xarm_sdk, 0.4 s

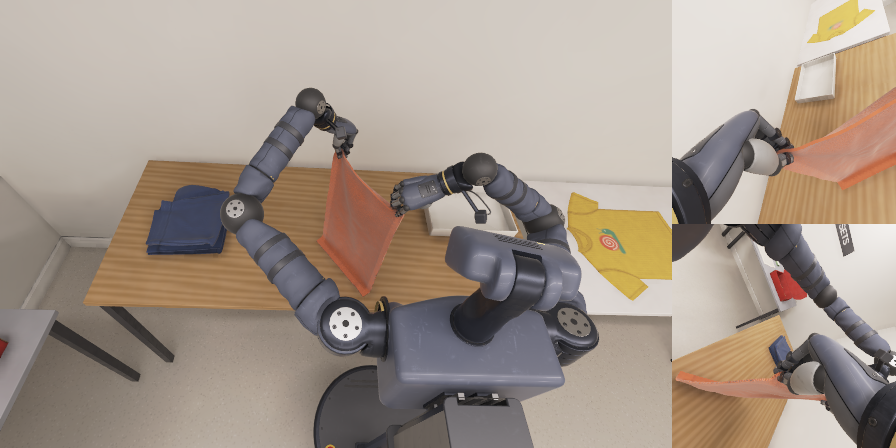R 391 73 461, 34 25 -91, -39 92 11, 0, tips 13 47 123, 23 53 126, 3 46 123, -13 47 121, -28 49 109. L 598 223 461, 0 0 -100, -59 81 0, 0, tips 14 -38 125, 21 -52 126, 2 -49 125, -12 -47 121, -28 -49 109. Base. Camera -177 284 1152, 60 -5 -80, 1 -100 7
right.set_servo_cartesian([390.7, 72.8, 460.9, 173.2, 23.8, -159.9])
right.set_gripper_position(0)
right.move_thumb(13.2, 47.3, 122.9)
right.move_index(22.6, 52.7, 126.4)
right.move_middle(2.8, 45.6, 123.1)
right.move_ring(-12.8, 46.8, 121.2)
right.move_little(-28.0, 48.5, 108.7)
left.set_servo_cartesian([597.8, 222.5, 461.2, -180.0, -0.2, -143.7])
left.set_gripper_position(0)
left.move_thumb(13.7, -37.6, 124.7)
left.move_index(21.4, -51.7, 126.1)
left.move_middle(1.7, -49.5, 124.9)
left.move_ring(-12.3, -47.1, 121.2)
left.move_little(-27.9, -49.1, 109.4)
base.move(0.0, 0.0, 0.0)

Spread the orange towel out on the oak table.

right.set_servo_cartesian([412.0, 43.7, 434.5, 173.3, 23.7, -159.9])
right.move_thumb(20.3, 80.5, 102.8)
right.move_index(18.1, 27.0, 114.0)
right.move_middle(4.7, 39.4, 119.0)
right.move_ring(-12.7, 46.7, 121.1)
right.move_little(-27.9, 48.5, 108.7)
left.set_servo_cartesian([618.7, 193.8, 434.5, -180.0, -0.1, -143.7])
left.set_gripper_position(4)
left.move_thumb(20.2, -78.1, 102.5)
left.move_index(18.5, -26.5, 114.1)
left.move_middle(4.6, -39.2, 119.0)
